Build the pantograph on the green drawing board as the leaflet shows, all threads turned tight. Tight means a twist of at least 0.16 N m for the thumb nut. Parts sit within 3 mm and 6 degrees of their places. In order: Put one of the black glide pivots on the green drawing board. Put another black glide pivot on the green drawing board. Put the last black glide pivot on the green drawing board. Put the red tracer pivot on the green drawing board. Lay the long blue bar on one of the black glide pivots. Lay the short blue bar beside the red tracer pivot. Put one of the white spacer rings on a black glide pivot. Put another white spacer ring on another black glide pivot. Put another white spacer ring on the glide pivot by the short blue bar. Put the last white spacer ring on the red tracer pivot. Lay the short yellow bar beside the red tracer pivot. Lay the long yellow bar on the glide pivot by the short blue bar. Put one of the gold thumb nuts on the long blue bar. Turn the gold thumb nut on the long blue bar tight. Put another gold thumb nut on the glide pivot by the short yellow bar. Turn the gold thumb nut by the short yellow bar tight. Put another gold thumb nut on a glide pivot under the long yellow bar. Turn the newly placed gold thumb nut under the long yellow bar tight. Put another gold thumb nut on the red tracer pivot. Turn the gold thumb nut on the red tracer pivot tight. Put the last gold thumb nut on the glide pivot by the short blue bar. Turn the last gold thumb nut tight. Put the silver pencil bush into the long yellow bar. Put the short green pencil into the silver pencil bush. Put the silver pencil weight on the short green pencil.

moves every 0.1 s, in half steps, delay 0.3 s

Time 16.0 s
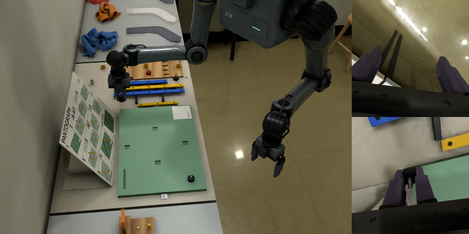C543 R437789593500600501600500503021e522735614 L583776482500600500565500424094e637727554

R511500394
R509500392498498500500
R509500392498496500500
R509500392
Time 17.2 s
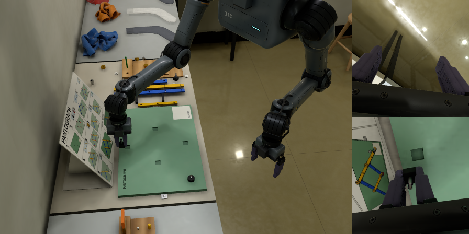C543 R444792524500600501600500509021e501725592 L583776482500600500565500424094e637727554

hold
hold
B495507500
B488519500
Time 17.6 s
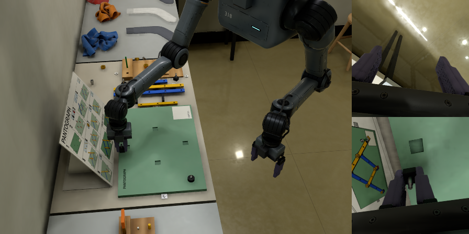C543 R445794521500600501600500510021e499723589 L583776482500600500565500424094e637727554

B480531500
B474540500
B471545499
B471545499
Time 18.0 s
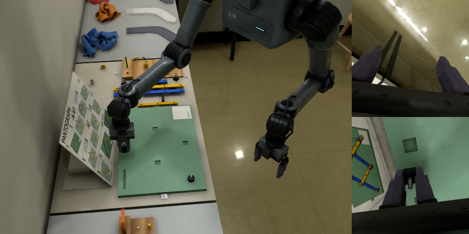C543 R450794519500600501600500509021e503723588 L588776480500600500565500424094e642727552

B474541500
B479532500
B486521500
hold
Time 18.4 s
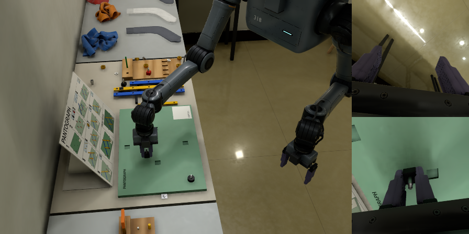C543 R474794513500600501600500509021e525723582 L612776473500600500565500424094e663727546

hold
hold
hold
R506502499
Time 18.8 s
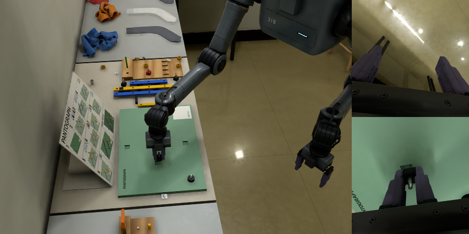C543 R483795510500600501600500509021e537724579 L621776471500600500565500424094e675727543

hold
hold
hold
hold
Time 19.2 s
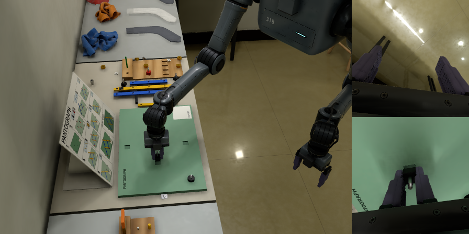C543 R482794510500600501600500509021e536723579 L620776471500600500565500424094e674727543

hold
hold
hold
R502514496
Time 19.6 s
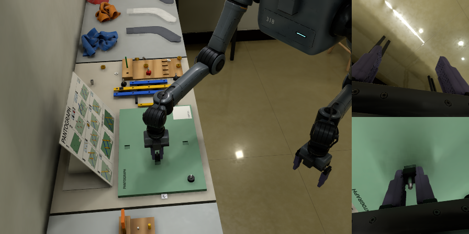C543 R482794510500600501600500509021e536724579 L620776471500600500565500424094e674727543

R501528492
R499526494
R500518498498500502500
R500514500
R500512500
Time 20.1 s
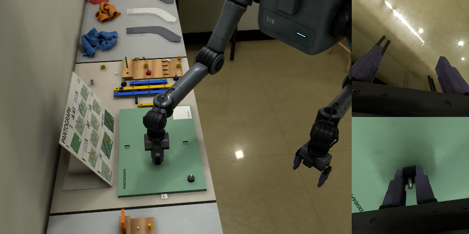C543 R482798509500600501600500509021e535723578 L620776471500600500565500424094e674727543

R500506500
hold
hold
R500502500500500500511
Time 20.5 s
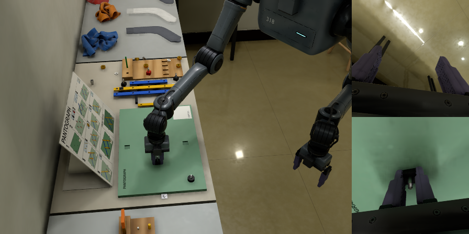C543 R482801509499600501600500509021e534722578 L620776471500600500565500424094e674727543

hold
hold
hold
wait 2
R500496500
